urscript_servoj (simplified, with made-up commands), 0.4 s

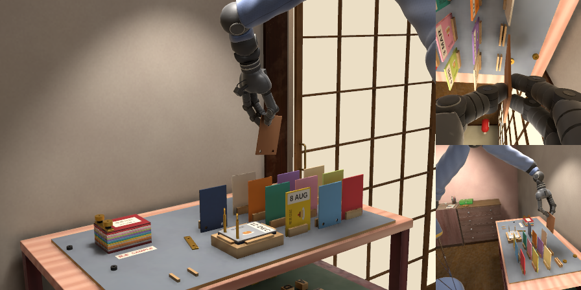R joints -16 134 -20 87 -67 22 134, 516 -965 305, -18 -39 -90, 77 -63 12, 0, tips 0 -11 176, 15 10 177, -15 9 178. Torso joints 618. Base. Camera 377 673 552, 17 -97 -20, -99 -17 -2
servoj([-0.2728, 2.3418, -0.3471, 1.5197, -1.1678, 0.3849, 2.3333])
rq_move(255)
set_thumb([0.000, -0.011, 0.176])
set_index([0.015, 0.010, 0.177])
set_middle([-0.015, 0.009, 0.178])
set_torso([0.618])
set_base([0.000, 0.000, 0.0000])

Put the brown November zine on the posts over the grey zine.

servoj([-0.0245, 2.3588, -0.5040, 1.7767, -0.9172, 0.2462, 2.4015])
set_thumb([0.000, 0.011, 0.165])
set_index([0.015, -0.006, 0.170])
set_middle([-0.015, -0.009, 0.170])
set_base([0.000, 0.000, 0.0004])
